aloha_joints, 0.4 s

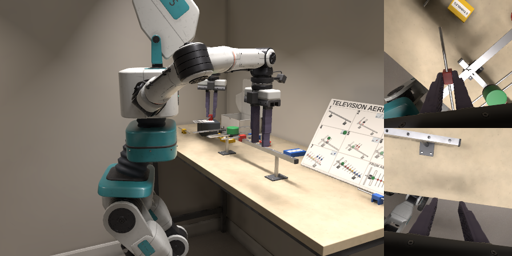R joints 137 59 -123 111 -67 90 25, 400 -299 179, 0 0 -100, 35 -94 0, 46. L joints 116 65 -93 131 114 -100 142, 306 250 172, -4 1 -100, 96 -27 -4, 19. Torso joints 309. Base. Camera 122 -1351 452, 6 98 -21, 100 -6 -1
[2.033, 1.135, -1.625, 2.284, 1.992, -1.740, 2.471, 0.15, 2.382, 1.037, -2.154, 1.945, -1.162, 1.570, 0.431, 0.36, 0.309, 0.000, 0.000, 0.000]

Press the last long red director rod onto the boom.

[1.973, 0.748, -1.584, 2.053, 1.978, -1.681, 2.249, 0.00, 2.382, 1.039, -2.154, 1.945, -1.162, 1.569, 0.430, 0.36, 0.310, 0.000, 0.000, 0.000]
